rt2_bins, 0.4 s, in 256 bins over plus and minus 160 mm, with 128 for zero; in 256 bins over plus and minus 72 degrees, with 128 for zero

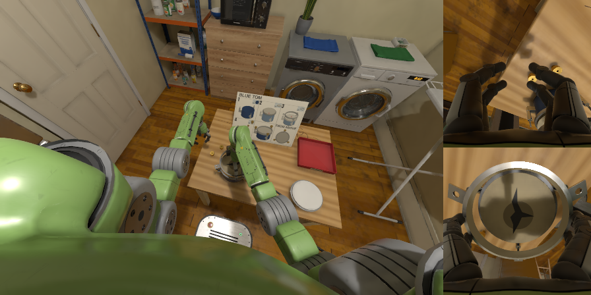R 455 39 876, 0 0 -100, -88 -47 0, 126, tips 19 -88 137, 18 91 136, -18 90 136, -18 -88 137. L 550 271 870, 0 0 -100, 51 -86 0, 37, tips 19 27 146, 18 -27 147, -18 -27 146, -18 27 147. Base. Camera 99 19 1619, 49 13 -86, 26 -97 0

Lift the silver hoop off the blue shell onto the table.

0 135 109 132 128 128 140 0 128 128 128 128 128 128 128 128 128 128 128 128 128 128 128 128 128 128 179 128 128 128 128 128 128 128 128 128 128 128 128 128 128 128
